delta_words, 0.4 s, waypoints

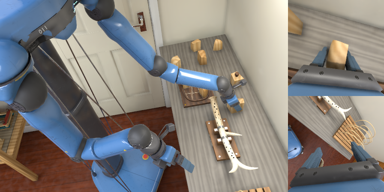R -13 846 347, 50 86 -10, 73 -49 -47, 94. L 316 1088 761, 43 90 9, 16 3 -99, 57. Base. Camera 1130, -13 77 62, 99 17 0

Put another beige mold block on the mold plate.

R right 0 L right 0 tipaway 0 close 12 B500499500
